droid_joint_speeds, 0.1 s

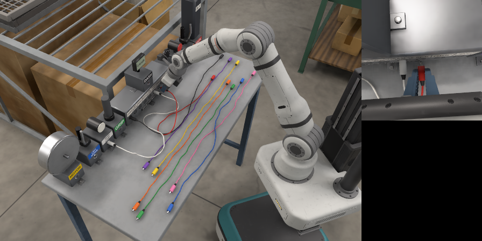R joints 57 34 99 9 23 -17, 423 -533 887, 28 -32 -91, -74 -67 0, 12. Torso joints 431. Base. Camera 711 588 1956, -21 -63 -75, -95 31 0

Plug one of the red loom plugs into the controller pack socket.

[-0.01, 0.04, -0.10, -0.03, 0.05, 0.04, 1.00, 0.000, 0.000, 0.000, 0.00]
